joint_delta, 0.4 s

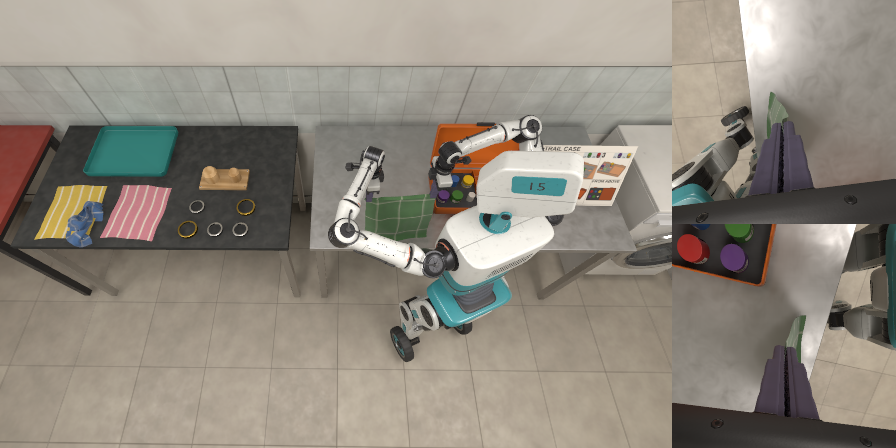R joints 119 10 -93 101 119 -87 19, 339 23 276, -1 0 -100, -94 33 1, 2. L joints 123 54 -106 104 112 -97 -61, 427 272 278, -1 0 -100, 94 -33 -1, 2. Torso joints 387. Base. Camera -272 708 1530, 45 -19 -87, -40 -92 -1

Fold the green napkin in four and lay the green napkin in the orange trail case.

R437529432426430524384498 L405384486348458573451498 T499 B500500500
